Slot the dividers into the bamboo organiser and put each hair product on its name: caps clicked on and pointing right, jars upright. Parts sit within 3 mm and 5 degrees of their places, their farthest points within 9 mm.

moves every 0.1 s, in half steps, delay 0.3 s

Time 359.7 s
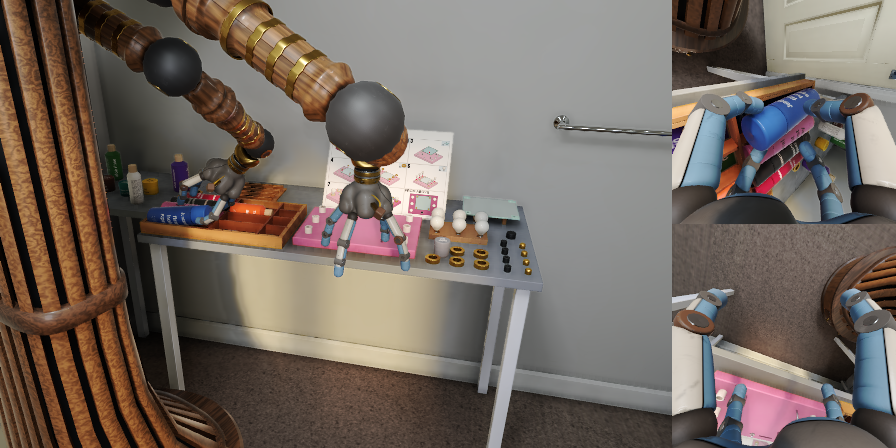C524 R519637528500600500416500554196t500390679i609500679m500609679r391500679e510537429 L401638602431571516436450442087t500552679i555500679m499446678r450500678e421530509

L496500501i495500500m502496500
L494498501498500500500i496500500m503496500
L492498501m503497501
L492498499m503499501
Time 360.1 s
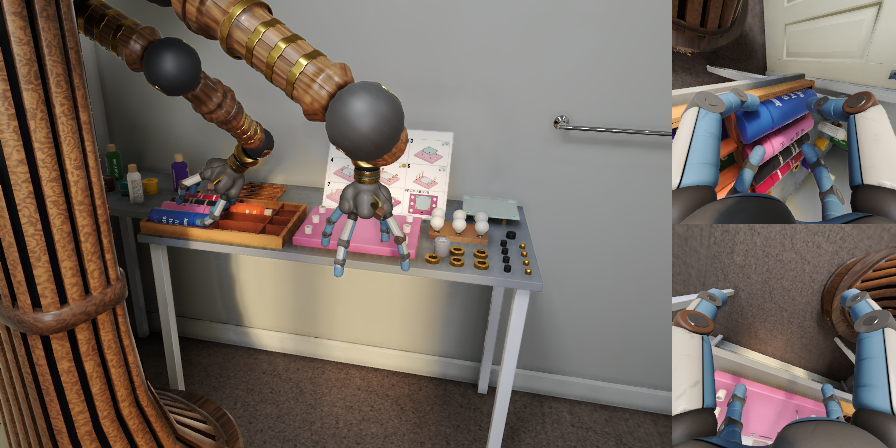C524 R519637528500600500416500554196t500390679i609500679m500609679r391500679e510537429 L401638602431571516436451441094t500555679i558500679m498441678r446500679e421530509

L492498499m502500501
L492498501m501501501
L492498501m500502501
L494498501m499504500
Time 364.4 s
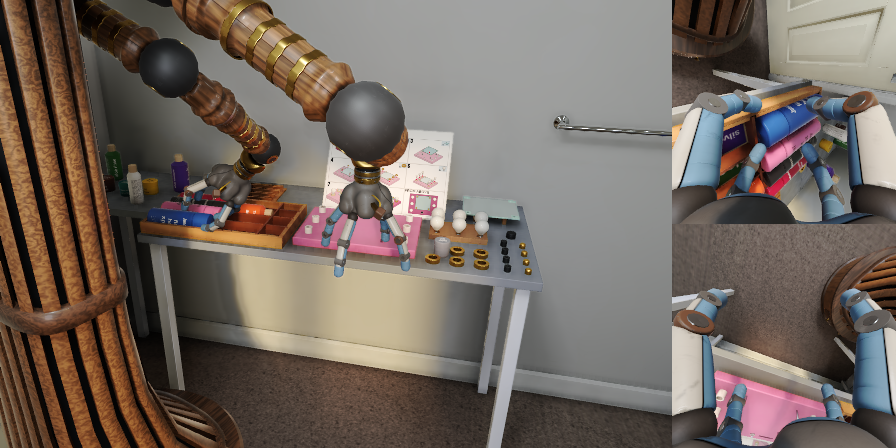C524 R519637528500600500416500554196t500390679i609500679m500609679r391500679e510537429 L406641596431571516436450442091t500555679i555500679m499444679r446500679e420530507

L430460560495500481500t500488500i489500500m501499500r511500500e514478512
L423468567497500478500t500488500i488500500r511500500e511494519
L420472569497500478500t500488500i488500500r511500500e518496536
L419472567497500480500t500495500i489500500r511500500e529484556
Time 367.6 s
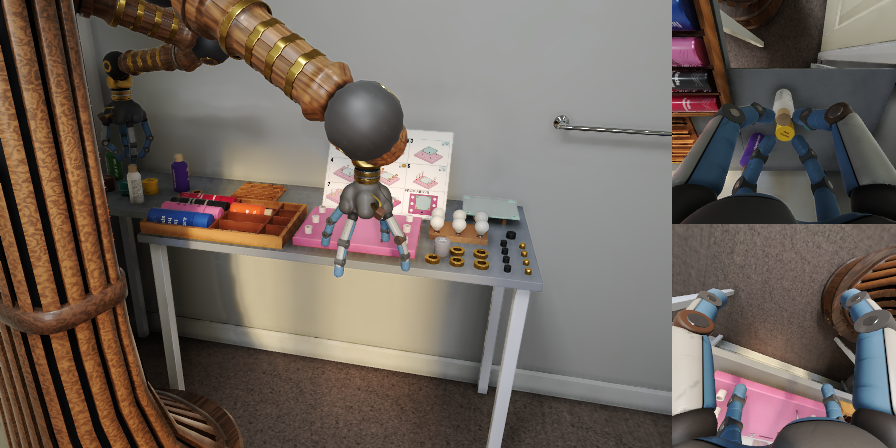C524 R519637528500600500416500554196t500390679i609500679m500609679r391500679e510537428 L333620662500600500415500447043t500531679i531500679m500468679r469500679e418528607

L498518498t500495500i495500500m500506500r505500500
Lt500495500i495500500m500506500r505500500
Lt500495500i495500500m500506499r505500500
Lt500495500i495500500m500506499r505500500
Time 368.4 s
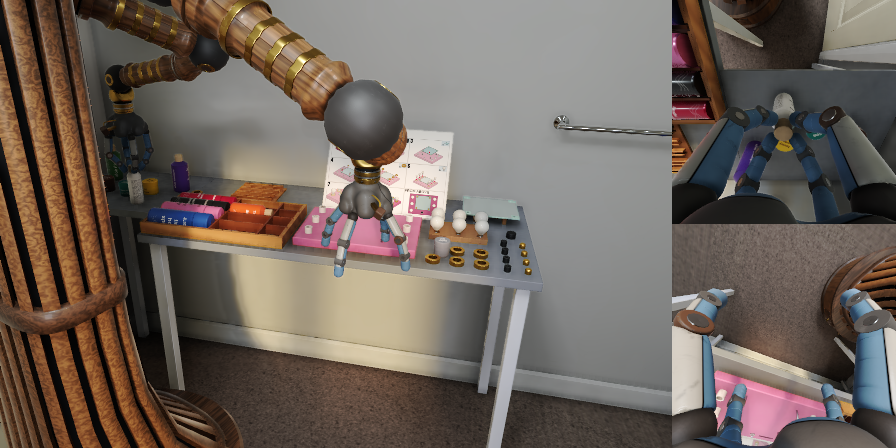C524 R519637528500600500416500554196t500390679i609500679m500609679r391500679e509537428 L333629662500600500415500447028t500523679i524500679m500476679r476500679e416531607

Lt500492495i488500493m500513493r511500493
Lt500485491i479500487m500524487r521501487
Lt500481489i473500483m500528483r527500483
Li474500484r526500484
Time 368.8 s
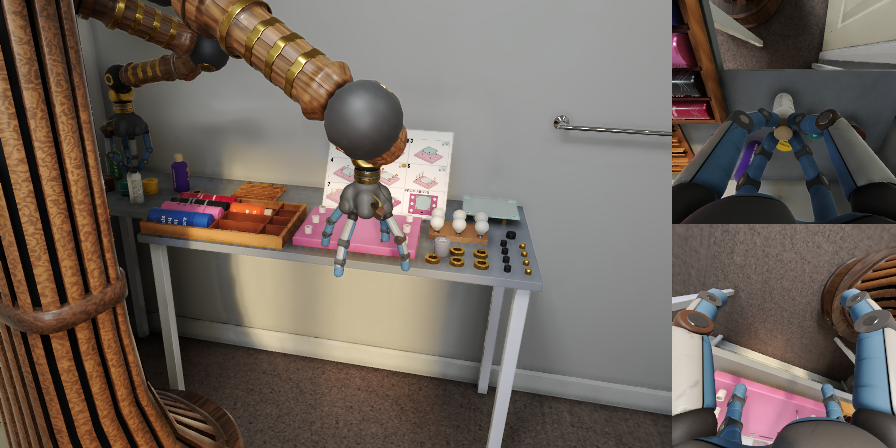C524 R519637528500600500416500554196t500390679i609500679m500609679r391500679e510537428 L333629662500600500415500447024t500521680i522500680m500477679r479500680e416531607

L498496500
L498478500
L498460498
L498454498e509474505
L498458498
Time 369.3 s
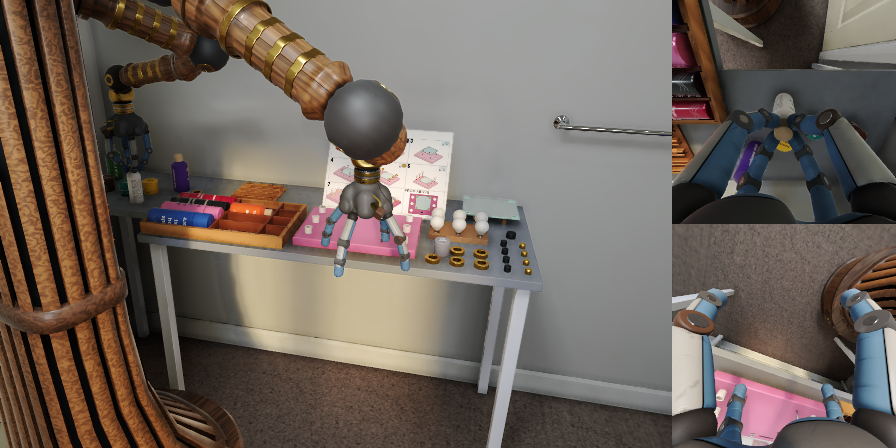C524 R519637528500600500416500554196t500390679i609500679m500609679r391500679e509537428 L333629662500600500415500447020t500519679i520500679m500480679r480500679e416531607

L496474501
L498490500
hold
hold
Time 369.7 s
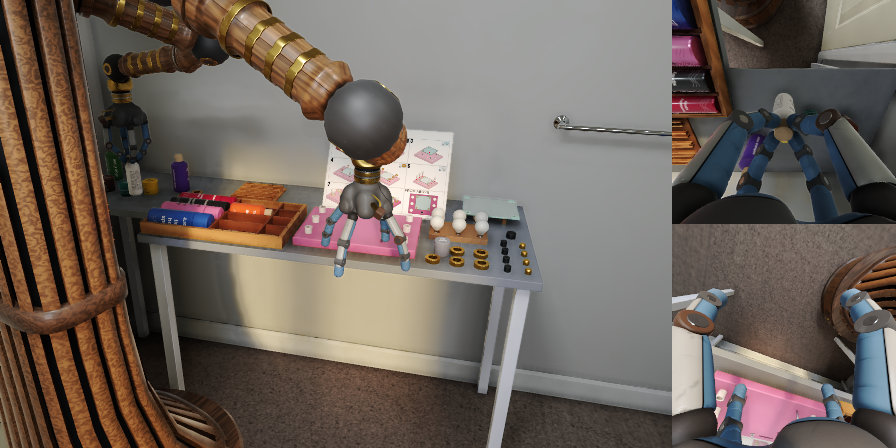C524 R519637528500600500416500554196t500390679i609500679m500609679r391500679e509537428 L333620662500600500415500447020t500519679i520500679m500480679r480500679e418527607

B500499500
B503492500
B508479500
B512469500
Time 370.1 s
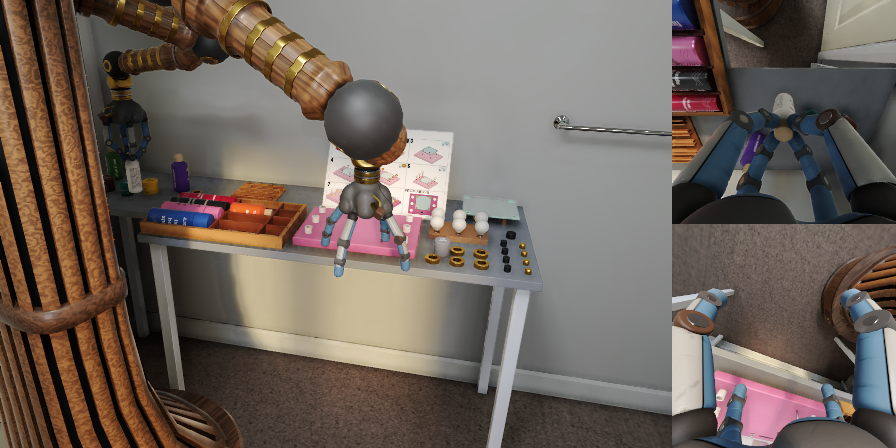C524 R519637528500600500416500554196t500390679i609500679m500609679r391500679e509537428 L333619662500600500415500447020t500519679i520500679m500480679r480500679e418526607

B512467500
B509474500
B504487500
hold
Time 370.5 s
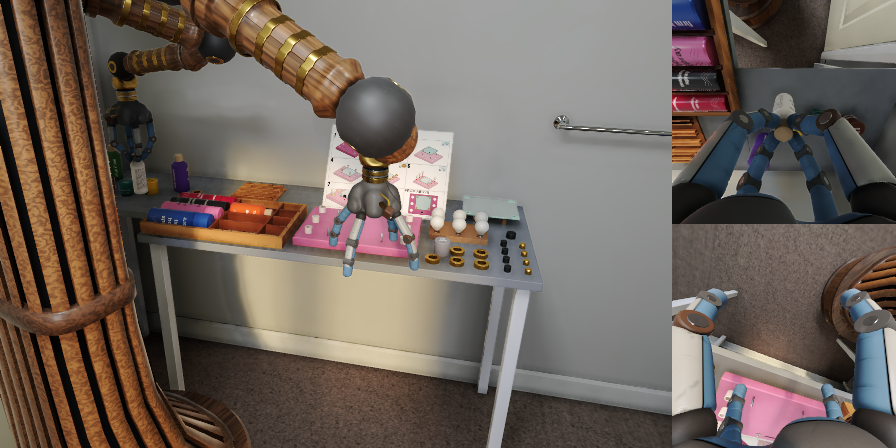C524 R524636527501600500416501554196t500390679i609500679m500609679r391500679e518537427 L338619661501600500415500447020t500519679i520500679m500480679r480500679e426526606

hold
hold
hold
hold
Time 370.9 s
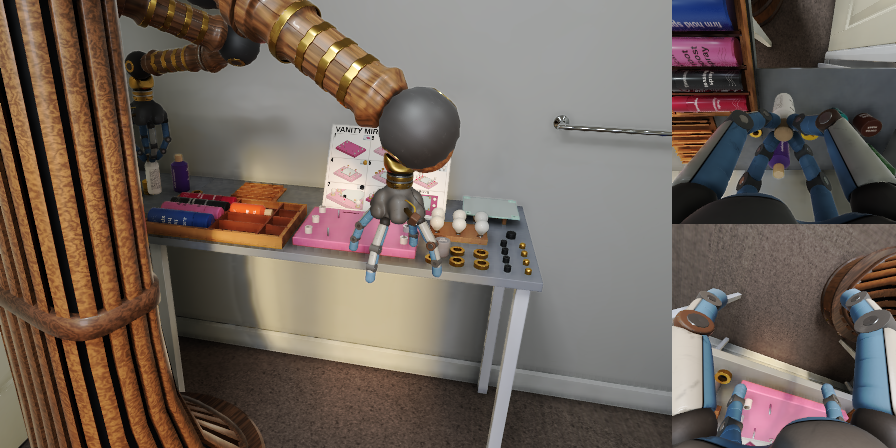C524 R536638524499600500416499555196t500390679i609500679m500609679r391500679e525537425 L350619658499600500415499447020t500519679i520500679m500480679r480500679e434527604

hold
hold
hold
Lt500483490i474501484m501526485r525499485
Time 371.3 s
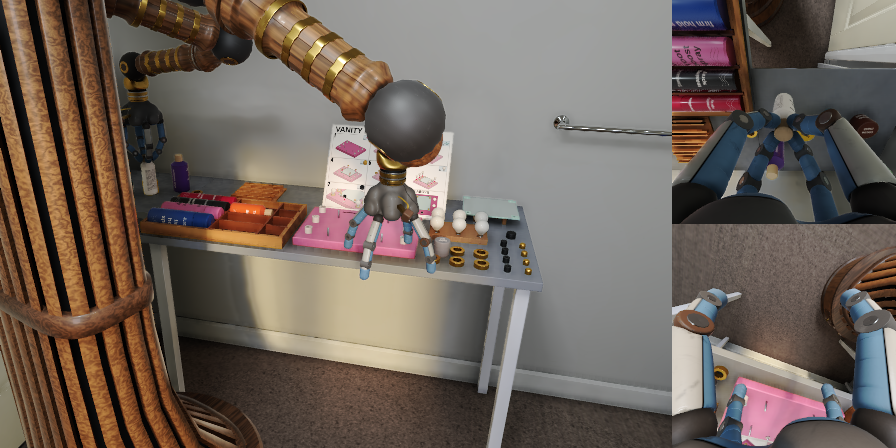C524 R534637525500600500416500554196t500390679i609500679m500609679r391500679e524537425 L348619659500600500415500447020t500519679i520500679m500480679r480500679e433526604

L498498500
L510484500501500504500
L527470502502500510500
L556470507504500514500
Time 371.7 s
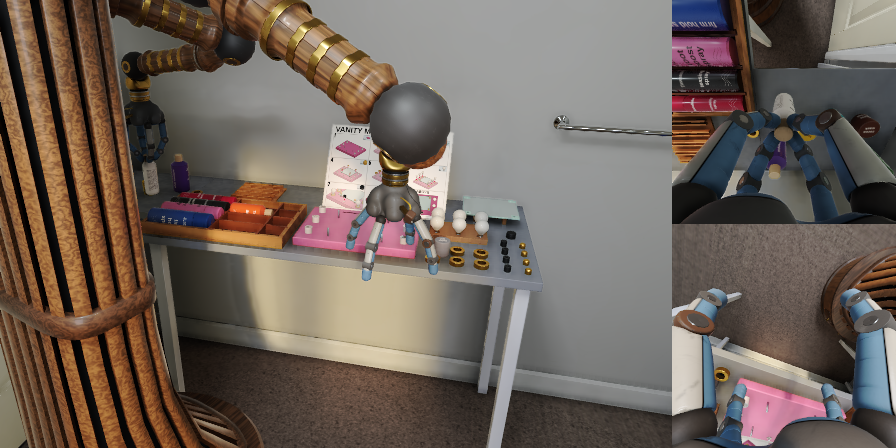C524 R534637524500600500416500554196t500390679i609500679m500609679r391500679e525537425 L348619658500600500415500447020t500519679i520500679m500480679r480500679e433526604

L583476513505500517500e549476411
L600486517505500519500e546478404
L604492518505500519500e536486407
L603498514503500520500e527494413
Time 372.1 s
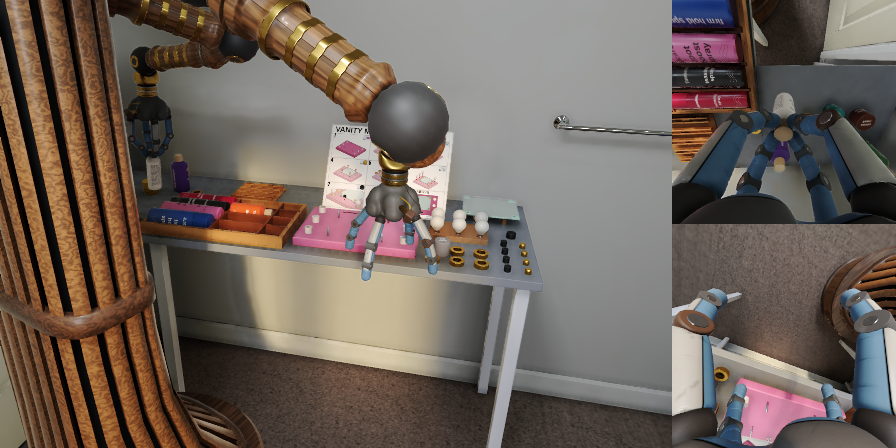C524 R534637524500600500416500554196t500390679i609500679m500609679r391500679e525537425 L355614660494600502416495446020t500519679i520500679m500480679r480500678e439524595

L605500510503500520500e520498418
L608500503505502519500e514502421
L607498495505502517500e509506428
L605498486505500517500e504512433
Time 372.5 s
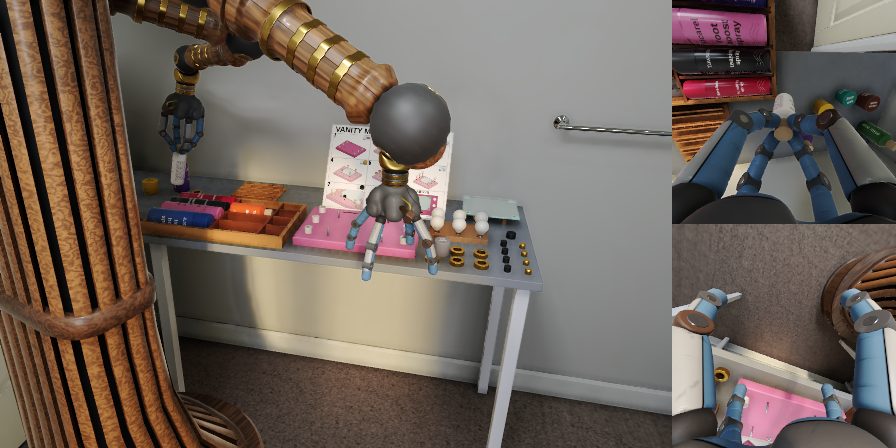C524 R534637524500600500416500554196t500390679i609500679m500609679r391500679e525537425 L375612663480598504417486446020t500519679i520500679m500480679r480500678e447520575

L604500480505500519500e499518439
L603500470505500519500e497518442
L599500462505500517500e494518448
L596500453505500517500e493518453
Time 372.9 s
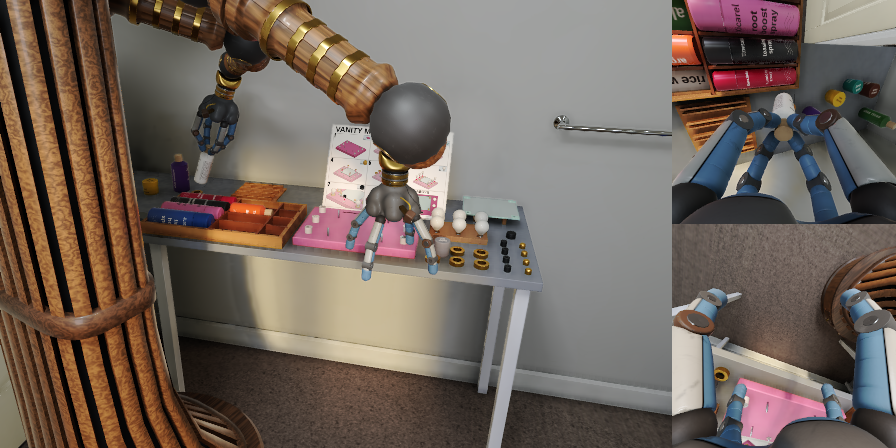C524 R534637524500600500416500554196t500390679i609500679m500609679r391500679e525537425 L398612663466594507420475446020t500519679i520500679m500480679r480500678e449522559

L591502445505500517500e494516460
L590504443505500517500e493516469
L588508444505500519500e492520485
L579524447503500522500e488528504
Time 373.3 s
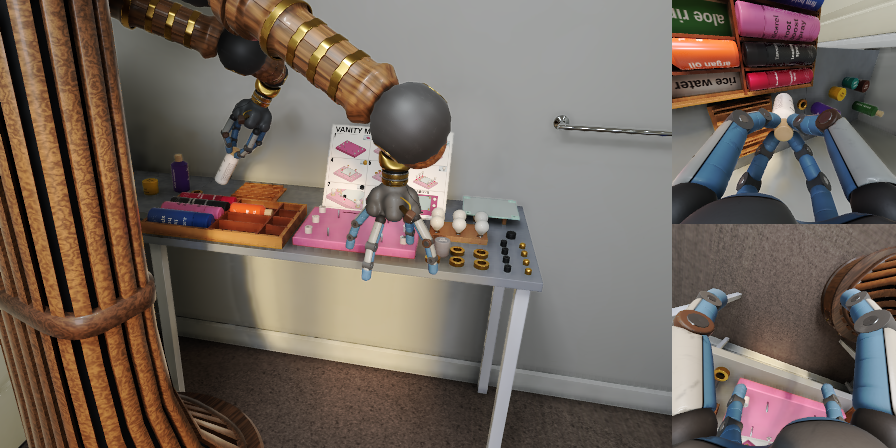C524 R534637524500600500416500554196t500390679i609500679m500609679r391500679e525537425 L421612656452587511424465445020t500519679i520500679m500480679r480500678e448525546

L568540455503500520500e490534524
L540546471502500516500e489532532
L515542490502500510500
L500526498
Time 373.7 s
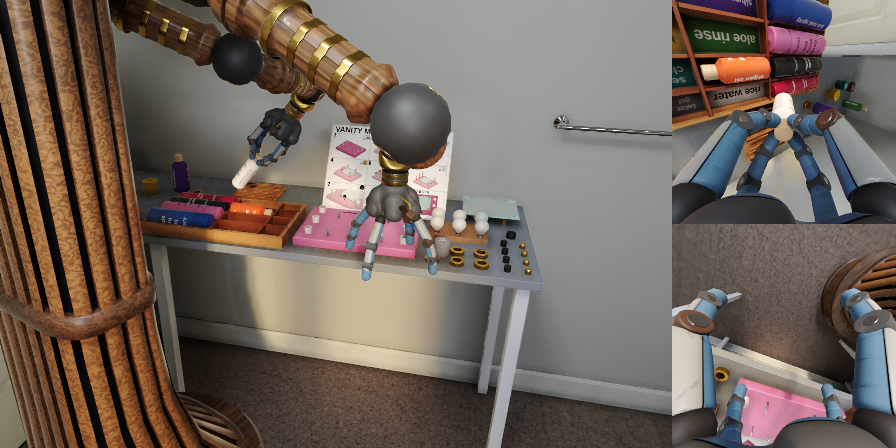C524 R534637524500600500416500554196t500390679i609500679m500609679r391500679e525537425 L441614644439578514430456443020t500519679i520500679m500480679r480500679e446530541

L496508499
R498498498
hold
hold
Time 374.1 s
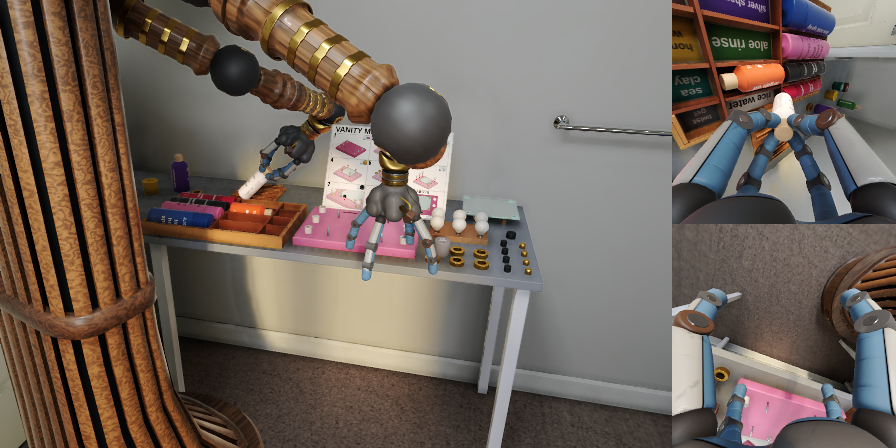C524 R534637524500600500416500554196t500390679i609500679m500609679r391500679e525537425 L449623639431570516436450442020t500519679i520500679m500480679r480500679e443536546

hold
hold
L496510501
L496522499502500502500i474500483r525499484
L494528499
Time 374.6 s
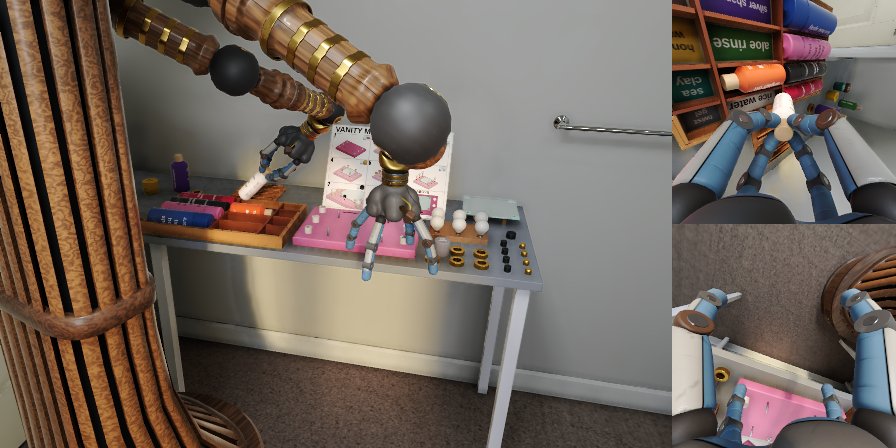C524 R534637524500600500416500554196t500390679i609500679m500609679r391500679e525537425 L449623639431571516435450442020t500519679i520500679m500480679r480500679e444536546

L498528498
L498526500
L496524499t500487493i480500488m500520489r520500489
L496514499t500496498i493500497m500507497r507500497
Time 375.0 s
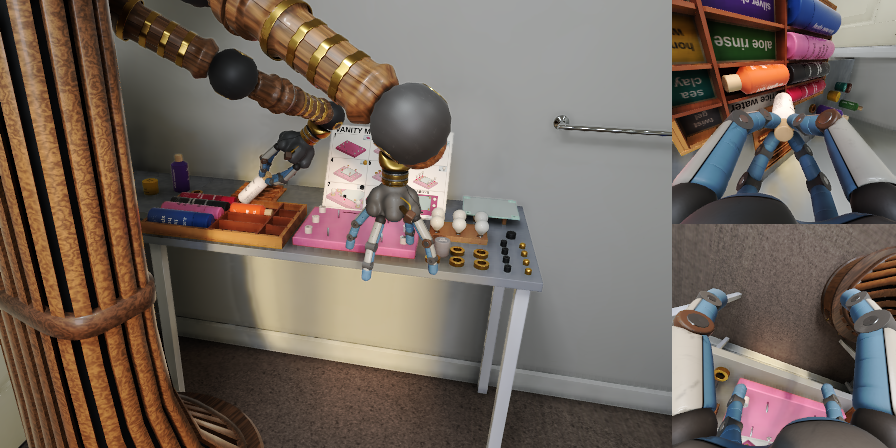C524 R534637524500600500416500554196t500390679i609500679m500609679r391500679e525537425 L449627639431570516436450442020t500519679i520500679m500480679r480500678e442539547

Lt500501500i501500500m500499500r499500500
Lt500501500i501500500m500499500
Lt500501499i501500499m500499499r499500499
Lt500502499i502500499m500498499r498500499
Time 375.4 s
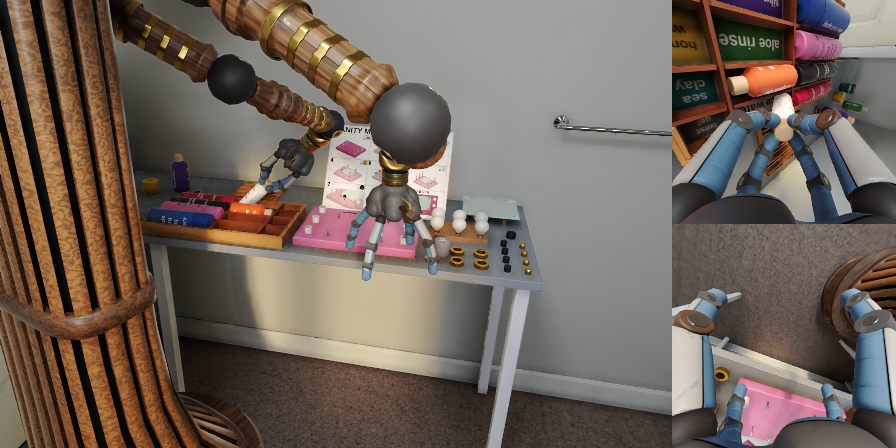C524 R534637524500600500416500554196t500390679i609500679m500609679r391500679e525537425 L449633639431570516436450442021t500520679i520500679m500479679r480500679e441541549

Lt500503499i503500499m500497499r497500499
Lt500502500
L500500498i501500500m500499500r499500500
L510512496
L517524495
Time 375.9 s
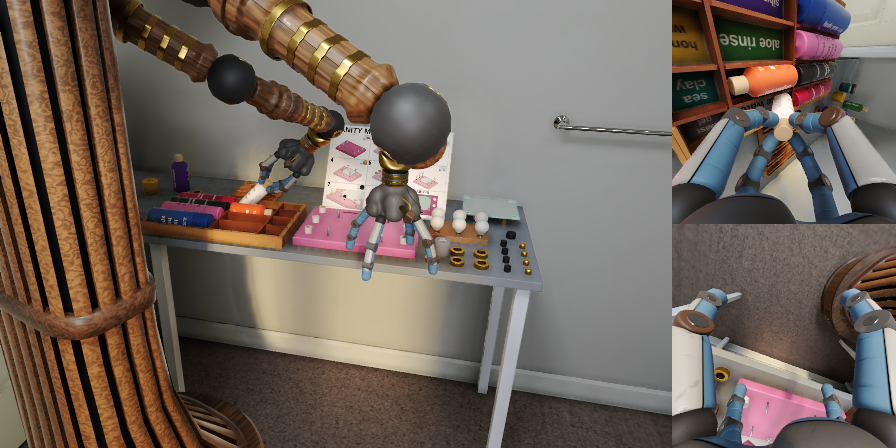C524 R534637524500600500416500554196t500390679i609500679m500609679r391500679e525537425 L449633639431570516436450442027t500523678i523500678m500477679r477500678e441541549

L523534494e498504549
L525540494498498498500e495504557
L521538495e491510556
L513532494i499500500m500501500e487512547
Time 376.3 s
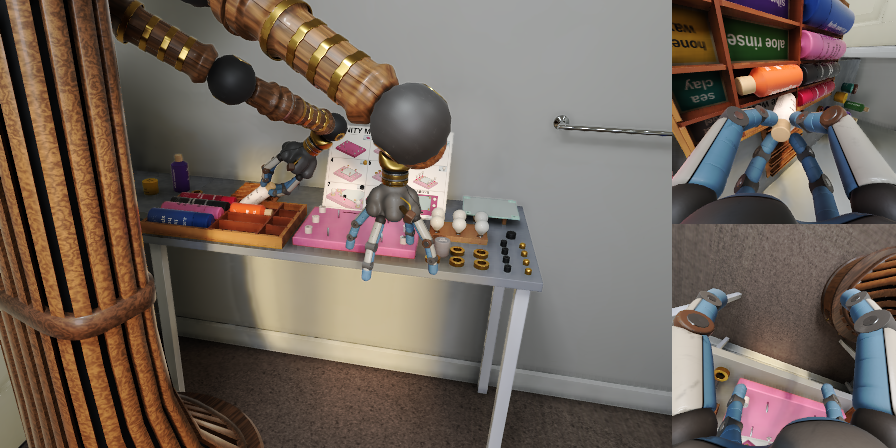C524 R534637524500600500416500554196t500390679i609500679m500609679r391500679e525537425 L451636638431570516436450442030t500524678i525500678m500475678r476500678e440542553

L505518495
Li497500499r499500501
Li496500499
Lt500498499i494499497m500505498r503500498
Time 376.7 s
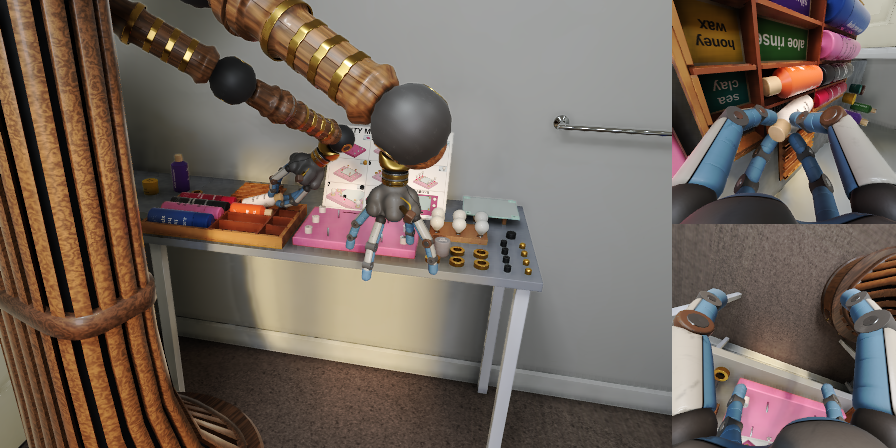C524 R534637525500600500416500554196t500390679i609500679m500609679r391500679e525537425 L456643637430570515436450442031t500524678i527500679m500474679r476500678e439544563

Lt500491496i485500493m500514493r514500493
Lt500485492i476500486m500523487r523500487
Lt500483491i473500485m500525486r527500485
Lt500485492i476500487m500521488r524500487
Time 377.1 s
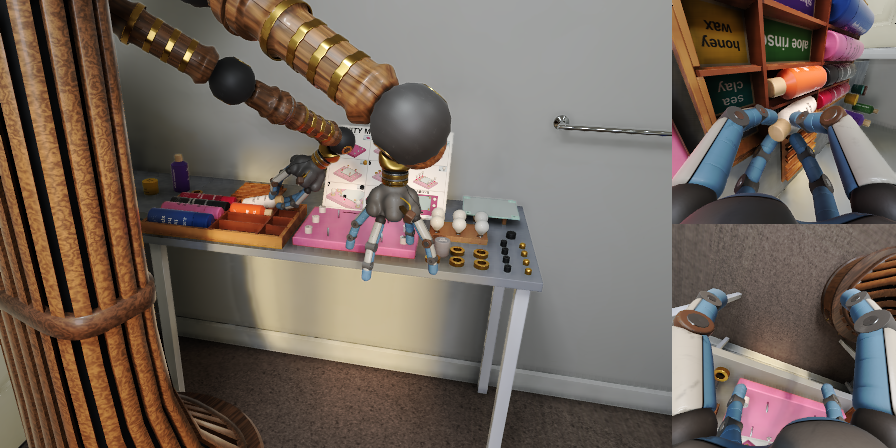C524 R534637524500600500416500554196t500390679i609500679m500609679r391500679e525537425 L457645637431571515436450442030t500524678i527501680m500474679r474500679e438544564

L490500500t500484491i474499486m501523487r527501485
L482500503
L474502504
L472502504r527501484
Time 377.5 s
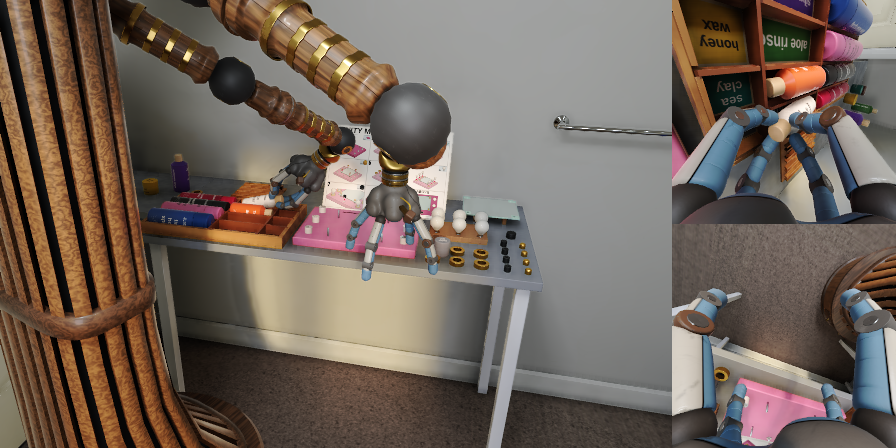C524 R534637524500600500416500554196t500390679i609500679m500609679r391500679e525537425 L457645637430570515436450442027t500523678i525501679m499477678r475500678e438544564

L472502504500500498500
L474502504t500487494i481500490m501517491r521501489
L482502503t500496498i493500497m500506497r507500497
Lt500501500i501500500m500499500r499500500
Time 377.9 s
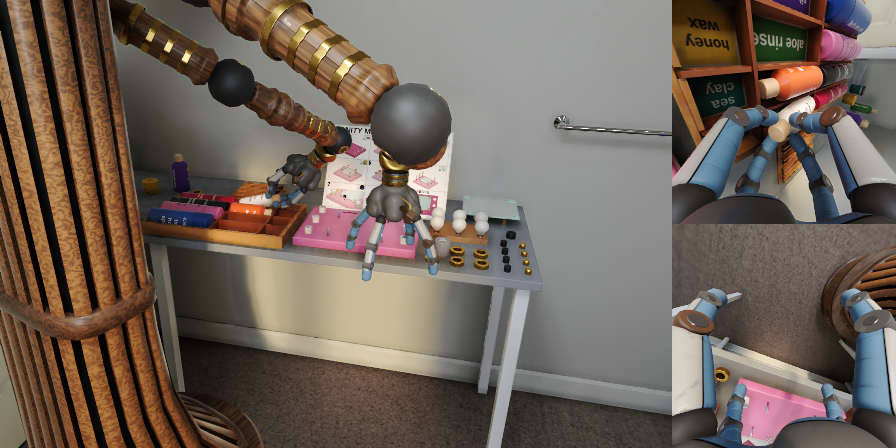C524 R534637524500600500416500555196t500390679i609500679m500609679r391500679e525537425 L453645638430570515436450442027t500523678i525501679m499477678r475500679e438545561

Lt500502500i501500500m500499500r498500500
Lt500503500i501500500m500499500r497500500
Lt500504500i502500499m500499499r497500500
Lt500508501i505500499m500495499r494500500
